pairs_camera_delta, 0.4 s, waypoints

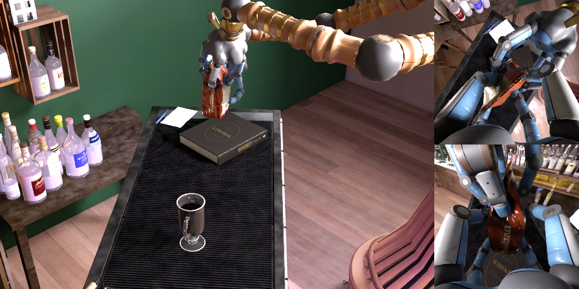R 3 -183 1761, -27 75 -60, -66 31 68, 79, tips 0 -49 179, 55 0 179, 1 49 180, -60 -1 180. L 1 -215 1707, -18 55 82, 34 -75 57, 53, tips 0 37 177, 16 2 177, 1 -36 179, -16 -1 177. Camera 1023, -1 -84 -54

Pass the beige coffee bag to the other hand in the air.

R: position x=+0 y=+0 z=+0 rotation rx=+0.1 ry=+0.0 rz=+0.0 grip=-20 thumb thumb_x=+0 thumb_y=+11 thumb_z=-2 index index_x=-10 index_y=+0 index_z=-2 middle middle_x=-1 middle_y=-15 middle_z=-4 ring ring_x=+12 ring_y=+1 ring_z=-3 | L: position x=+0 y=-1 z=+0 rotation rx=+0.0 ry=-0.1 rz=+0.1 grip=-15 thumb thumb_x=+0 thumb_y=-10 thumb_z=-4 index index_x=-17 index_y=-2 index_z=-10 middle middle_x=-1 middle_y=+21 middle_z=-10 ring ring_x=+18 ring_y=+1 ring_z=-10
